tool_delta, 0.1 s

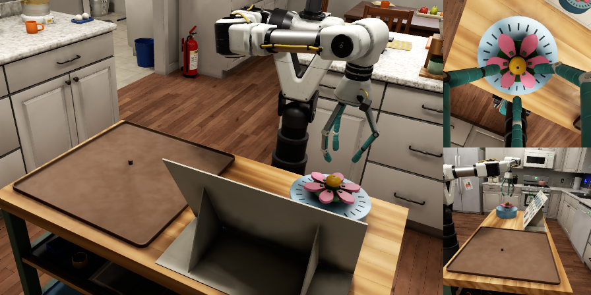R 321 520 894, 0 100 0, -88 0 48, 60, tips 0 -36 200, 31 18 200, -32 18 200. Base. Camera 728, 3 50 87, 100 -5 0

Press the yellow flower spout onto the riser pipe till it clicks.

done
